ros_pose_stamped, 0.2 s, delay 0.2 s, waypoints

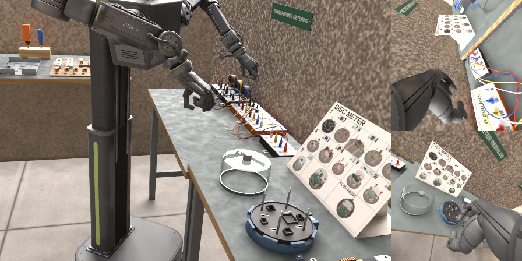R 396 -342 352, 0 0 -100, 98 17 0, 12, tips 14 22 91, 14 57 92, 5 37 62, -8 34 55, -18 33 50. L 379 406 265, 19 34 -92, -88 47 -1, 15, tips 14 -20 91, 14 -59 91, 5 -37 62, -9 -34 55, -18 -33 50. Base. Camera 717 -1281 731, -30 87 -40, 93 36 8
right_pose: {position: {x: 0.3961, y: -0.3418, z: 0.3519}, orientation: {x: 0.643, y: 0.766, z: 0.001, w: 0.002}}
right_gripper: {position: 0.0120}
right_thumb: {thumb_x: 0.0143, thumb_y: 0.0221, thumb_z: 0.0907}
right_index: {index_x: 0.0143, index_y: 0.0567, index_z: 0.0918}
right_middle: {middle_x: 0.0054, middle_y: 0.0367, middle_z: 0.0622}
right_ring: {ring_x: -0.0080, ring_y: 0.0335, ring_z: 0.0554}
right_little: {little_x: -0.0179, little_y: 0.0326, little_z: 0.0500}
left_pose: {position: {x: 0.3794, y: 0.4056, z: 0.2646}, orientation: {x: -0.507, y: 0.839, z: 0.098, w: 0.174}}
left_gripper: {position: 0.0154}
left_thumb: {thumb_x: 0.0136, thumb_y: -0.0198, thumb_z: 0.0909}
left_index: {index_x: 0.0140, index_y: -0.0586, index_z: 0.0914}
left_middle: {middle_x: 0.0055, middle_y: -0.0369, middle_z: 0.0621}
left_ring: {ring_x: -0.0086, ring_y: -0.0340, ring_z: 0.0551}
left_little: {little_x: -0.0181, little_y: -0.0328, little_z: 0.0501}
base: {forward: 0.0000, left: 0.0000, turn_left: 0.000}

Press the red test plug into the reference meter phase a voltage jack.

right_pose: {position: {x: 0.3964, y: -0.3411, z: 0.3521}, orientation: {x: 0.642, y: 0.767, z: -0.002, w: 0.002}}
right_gripper: {position: 0.0124}
right_thumb: {thumb_x: 0.0143, thumb_y: 0.0214, thumb_z: 0.0906}
right_index: {index_x: 0.0149, index_y: 0.0567, index_z: 0.0917}
right_middle: {middle_x: 0.0054, middle_y: 0.0368, middle_z: 0.0623}
right_little: {little_x: -0.0178, little_y: 0.0326, little_z: 0.0501}
left_pose: {position: {x: 0.3938, y: 0.3683, z: 0.3246}, orientation: {x: -0.600, y: 0.798, z: 0.038, w: 0.056}}
left_gripper: {position: 0.0160}
left_thumb: {thumb_x: 0.0143, thumb_y: -0.0200, thumb_z: 0.0907}
left_index: {index_x: 0.0141, index_y: -0.0592, index_z: 0.0913}
left_middle: {middle_x: 0.0055, middle_y: -0.0364, middle_z: 0.0618}
left_ring: {ring_x: -0.0086, ring_y: -0.0351, ring_z: 0.0538}
left_little: {little_x: -0.0176, little_y: -0.0328, little_z: 0.0500}
base: {forward: -0.0002, left: 0.0003, turn_left: 0.000}
